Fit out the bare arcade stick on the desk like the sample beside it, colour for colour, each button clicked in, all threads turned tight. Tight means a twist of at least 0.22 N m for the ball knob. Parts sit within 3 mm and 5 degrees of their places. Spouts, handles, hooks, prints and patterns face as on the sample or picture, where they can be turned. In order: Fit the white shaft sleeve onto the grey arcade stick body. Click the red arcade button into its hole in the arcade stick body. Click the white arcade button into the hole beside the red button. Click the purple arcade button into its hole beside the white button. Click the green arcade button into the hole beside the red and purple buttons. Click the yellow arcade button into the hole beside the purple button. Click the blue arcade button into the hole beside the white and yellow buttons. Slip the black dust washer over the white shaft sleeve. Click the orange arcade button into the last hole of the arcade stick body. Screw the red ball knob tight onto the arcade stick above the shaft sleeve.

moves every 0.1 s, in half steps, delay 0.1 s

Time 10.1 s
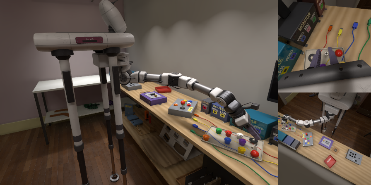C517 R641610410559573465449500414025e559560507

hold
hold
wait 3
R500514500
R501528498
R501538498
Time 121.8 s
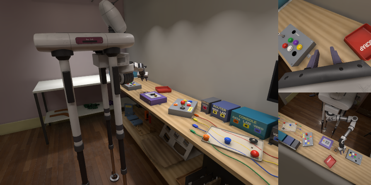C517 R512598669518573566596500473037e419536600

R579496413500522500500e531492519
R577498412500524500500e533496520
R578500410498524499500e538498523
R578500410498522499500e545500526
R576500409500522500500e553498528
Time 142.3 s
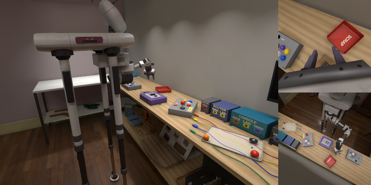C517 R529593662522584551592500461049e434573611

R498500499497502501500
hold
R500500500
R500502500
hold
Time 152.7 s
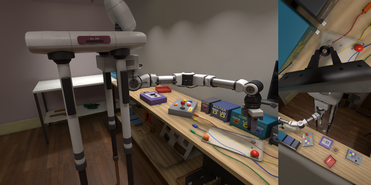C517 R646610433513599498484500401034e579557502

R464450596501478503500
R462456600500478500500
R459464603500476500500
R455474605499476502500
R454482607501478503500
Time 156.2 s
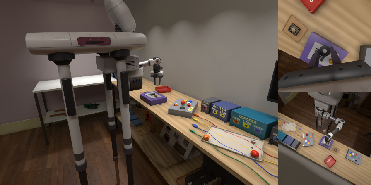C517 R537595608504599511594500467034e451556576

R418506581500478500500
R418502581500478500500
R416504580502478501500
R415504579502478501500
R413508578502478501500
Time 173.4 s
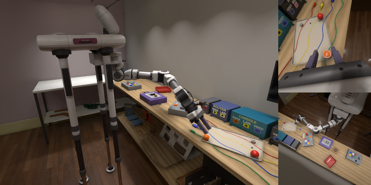C517 R592614433554573458439500421044e546563546

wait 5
R501500498
hold
hold
hold
R499514497
R498528495500502500500
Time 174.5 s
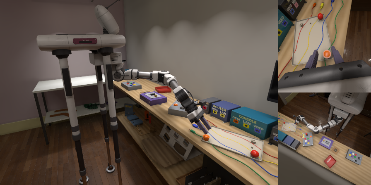C517 R592614433554573458439500421044e546563546

R498536495
R498532499
R497520501
R500506500
hold
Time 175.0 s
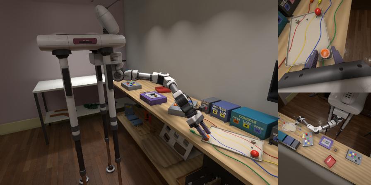C517 R592621433554573457438500422044e546566545

R500500500500500500460
R500500500500500500460
R500500500500500500460
R500500500500500500464
hold
hold
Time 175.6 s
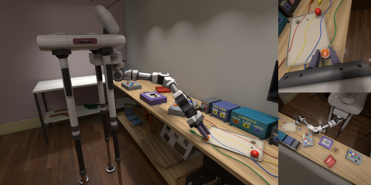C517 R592621433554573457438500422031e546567545

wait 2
R500482500
R500462504e503472506
R501438523500494500500
R504426548502488501500
R505422571502484501500
R505424587500480500500
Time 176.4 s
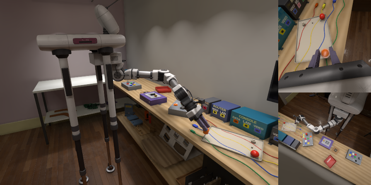C517 R592610437555573460441500419031e547560549

R505430596500478500500
R505434600500476500500
R502444606502476501500
R499452611500476500500
R497460614500476500500e484470585
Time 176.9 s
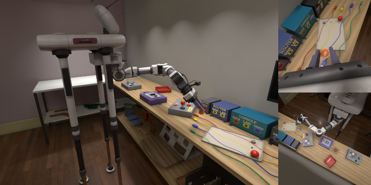C517 R593592462562573471457500410031e546550568

R496470618502476501500e479468586
R493480619502478501500
R490488620500478500500
R489494621500476500500
R486498622502476501500
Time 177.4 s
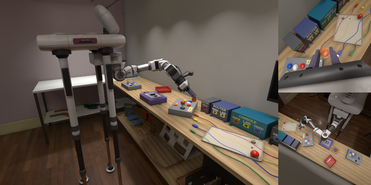C517 R591585492567573483476500403031e541543591

R486500619502478501500
R486500619499478502500
R485502621499476502500
R483502620500478500500
R479500618500478500500
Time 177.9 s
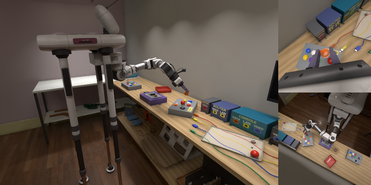C517 R586585523568573497496499400031e529543613

R477500619502478501500
R475500618502478501500
R473500617500478500500
R471500616500476500500
R469500617500476500500e409496555
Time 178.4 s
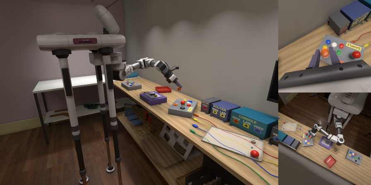C517 R580585554568573510516500401031e510544632

R465500615502478501500e404498553
R463500614502478501500e402506547
R462500613500478500500e399512539
R460500612500478500500e392506535
R455500612500478500500e390506527
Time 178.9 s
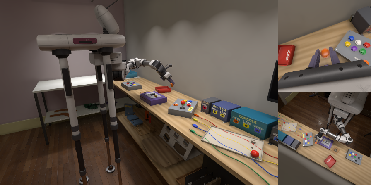C517 R571585584564573524535500406031e484546645

R454500611500478500500e392512519
R452500610500478500500
R452500610502478501500
R448500608502478501500
R447500608500478500500
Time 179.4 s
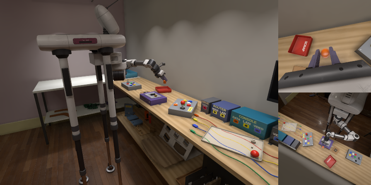C517 R558585612558573536552500415031e456549650

R443500606500478500500
R440500606500476500500
R440500604500476500500
R440500604500478500500e420504475
R436500602502478501500
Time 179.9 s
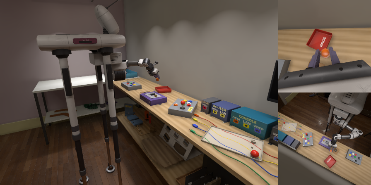C517 R543585640550573547569499427031e431553646

R434500601502478501500
R433500600500478500500
R431500599500478500500
R430500596500478500500
R430502596500478500500
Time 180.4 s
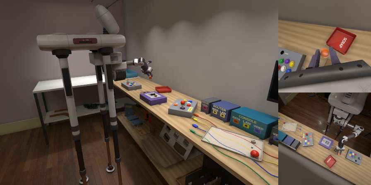C517 R527585663541573554580500440031e413555639

R427504597500478500500
R425508596502478501500
R426512594502478501500e472504480
R426518592500476500500e476502485
R425524589500476500500e481512485
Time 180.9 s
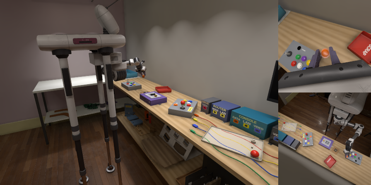C517 R506586691528573562591500459031e404557633

R424532586502478501500e484520487
R424542582502478501500e484526487
R424548577500478500500e488526489
R428550570500478500500e496524495
R436548563500482500500
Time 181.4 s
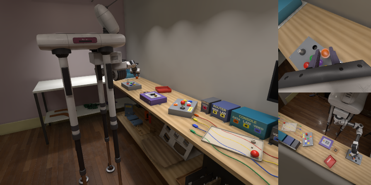C517 R486596712515573566598500478031e400562630

R454540543502488501500
R474530522502494501500
R491518509500496500500
hold
hold
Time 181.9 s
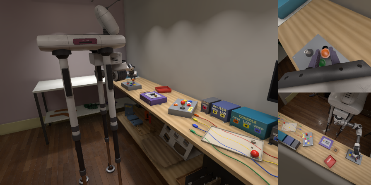C517 R476605722508573568599500488031e399567629

hold
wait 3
R501508512
R501514523
R502520530
R504520531
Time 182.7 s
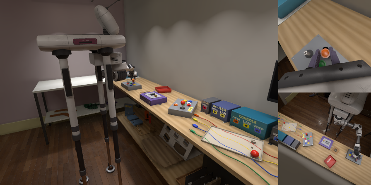C517 R476607725508573567599500488031e401567630

R502518522
R501516510
R501514503
R500514500
hold
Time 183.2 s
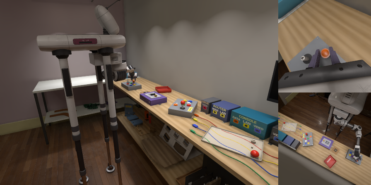C517 R477611729508573568599500488031e403570632

hold
R500500500
hold
R500502500
R500510500
R500518500
R500524500
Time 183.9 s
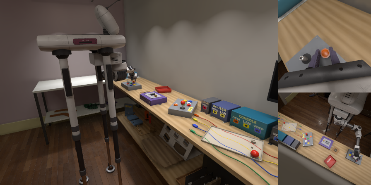C517 R477613729508573568599500488031e403571632

R500524500
R499528497
R499538497
R498546499
R498554499
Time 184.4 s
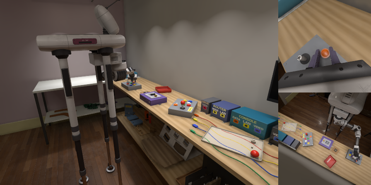C517 R477615729509571570599500488031e403573631

R498554499492500502500
hold
hold
R498542499
R498530499
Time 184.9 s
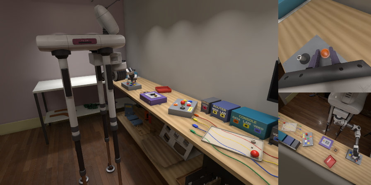C517 R477615729509570571599500488031e403574630

R498520499
R498510499
R498504499
R499500497496500503510
R499498497497500501506
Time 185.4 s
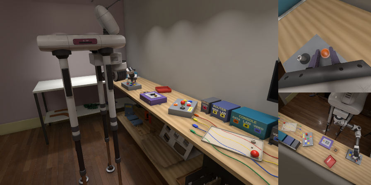C517 R477615729509572569599500488031e403573631

hold
hold
R500500500
hold
hold
hold
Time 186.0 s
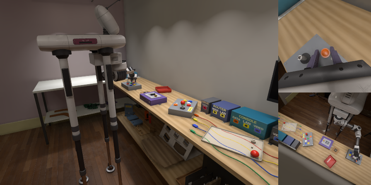C517 R477615729508573568599500488037e403572631

hold
R504486497
R509470491500502500500
R530454470499508502500
R548448449497516505500e498462504
R563444434497520505500e503458506
R568446428497520505500e505460507
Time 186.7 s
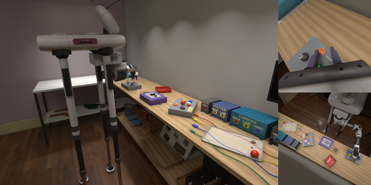C517 R482606723511574567598501482037e403567632

R571452423497522505500e514466512
R573460419496522507500e515464515
R572468414496522507500e517468514
R572474412496522507500e523478517
R571480411497522505500e525480516
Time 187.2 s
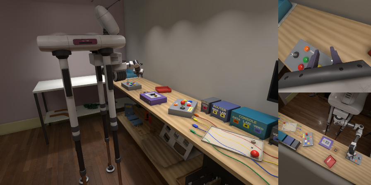C517 R501595703519576562593506464037e406558635

R570490408495522504500
R569494405495522504500
R570496404496522507500
R567500405496522507500
R567502405497522505500
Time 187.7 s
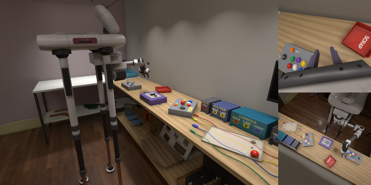C517 R519591679527579555584509446037e414553639

R566502404497522505500
R564502403496522507500
R562500402494522506500
R560500401495522504500
R559502400497522505500
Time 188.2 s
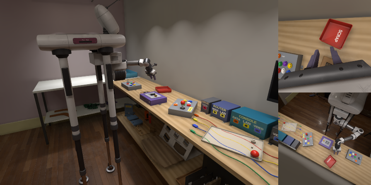C517 R535592657532582548572512432037e430550646

R558502397497522505500
R556502396497522505500
R556500396497522505500
R551502396496522507500
R550502395494522506500
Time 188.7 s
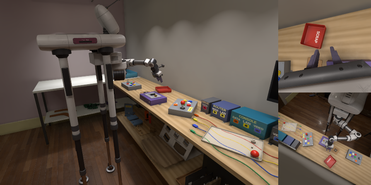C517 R551592628537585538555513418037e452547649

R548502394497522505500
R546500393497520505500
R544500392497522505500
R543500391494522506500
R541502390496522507500
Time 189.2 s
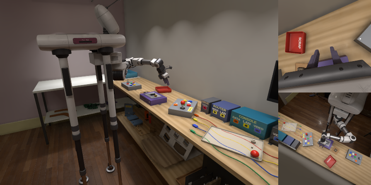C517 R564592600538588528537513408037e478544647

R539502389497522505500
R537502388497522505500
R533500388495522504507
R533500388495522504500
R531500387497522505500
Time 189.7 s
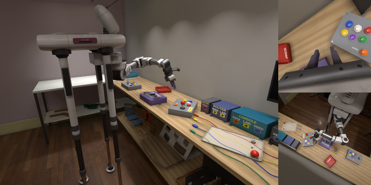C517 R574592571538591518518512402037e503542636

R529502386497522505500
R527502387497522505500
R524502388496522507500
R523500385496522507500
R521500384495522504500
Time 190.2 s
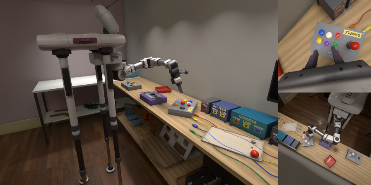C517 R582593542535593509498510401044e524542618

R520500383495520504500
R519500385497520505500
R519502385497522505500
R519504385495522504500
R516508386495522504500
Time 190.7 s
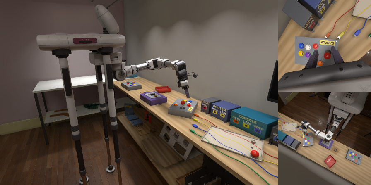C517 R587593512531595500479506402044e538542596

R516512386497522505500
R515516388497522505500
R511526395495520504500
R506536408495520504500
R503536436498514504500
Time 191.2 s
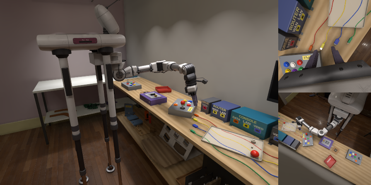C517 R591597483525596491460502408044e546546572

R501526460497508501500e505522466
R501514482498504499500e501514489
Re501510498
hold
hold
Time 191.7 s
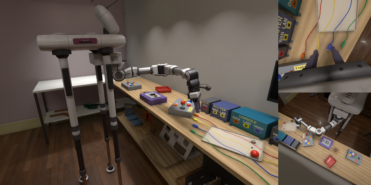C517 R592602473523597488453500412044e547551564

hold
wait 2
B500499500
B500495500
B500490500
B500484500
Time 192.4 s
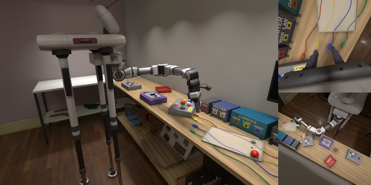C517 R592602472523597488453500412044e547551563

B500479500
B500475500
B500471500
B500466500
B501462500
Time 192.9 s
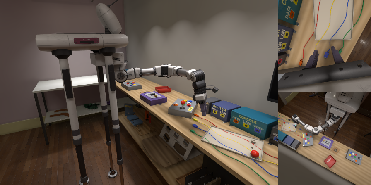C517 R598602461523597488453500412044e552551553

B501460500
B500458500
B500456500
B500455499
B500455499
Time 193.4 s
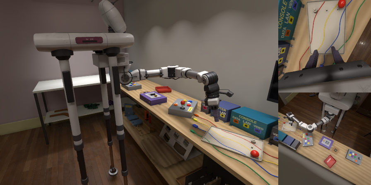C517 R608602442523597488453500412044e562551535

B500456500
B501457500
B501458500
B500460500
B500464500
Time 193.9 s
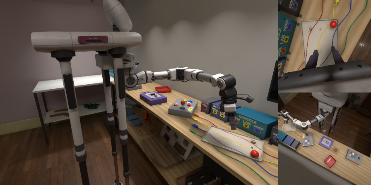C517 R619603422523597488453500412044e573551514

B500468500
B500471500
B500475500
B500480500
B500486500
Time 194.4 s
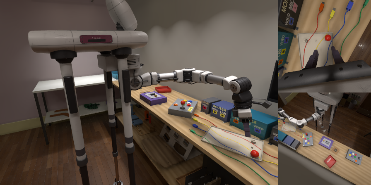C517 R626603408523597488453500412044e580551500

B500491500
hold
hold
hold
hold
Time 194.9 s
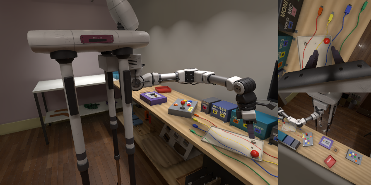C517 R627602405523597488453500412044e582551496

hold
R502510496503500504500
R506520492504500509500
R512536486508500515500
R518546483512500520500
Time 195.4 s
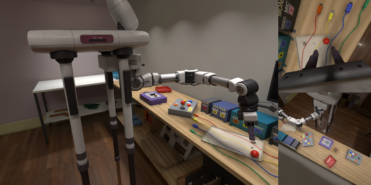C517 R628605404519598490453500412044e582552494

R519552478514502521500
R518550480512502520500
R515538485509500516500
R509524491506500510500
R505512496503500504500
